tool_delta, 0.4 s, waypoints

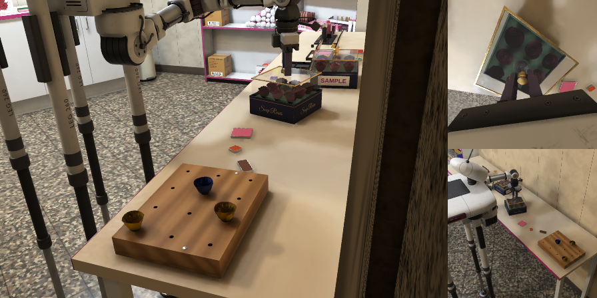R 173 378 1288, 0 100 0, 9 0 -100, 21. Base. Camera 510, -3 44 90, 100 6 0

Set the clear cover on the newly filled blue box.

R500500510500500500494 B500500500
